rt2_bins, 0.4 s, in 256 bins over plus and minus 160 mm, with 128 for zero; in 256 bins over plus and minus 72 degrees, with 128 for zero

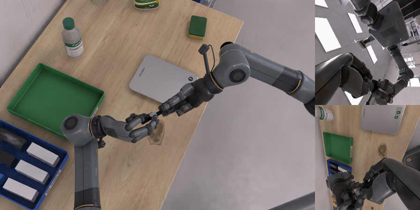R 488 202 271, -22 97 -10, 24 -5 -97, 16, tips 16 33 123, 25 65 124, 6 65 124, -13 40 62. L 473 250 259, 20 -98 6, 83 13 -54, 9, tips 17 -36 123, 24 -58 124, 6 -64 124, -14 -43 56. Camera 88 456 1223, 39 -22 -89, -35 -93 8

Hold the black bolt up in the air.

0 128 130 128 128 128 128 252 128 128 127 128 128 128 128 128 128 128 129 125 128 128 128 128 128 128 254 128 128 128 128 128 128 128 128 128 128 128 128
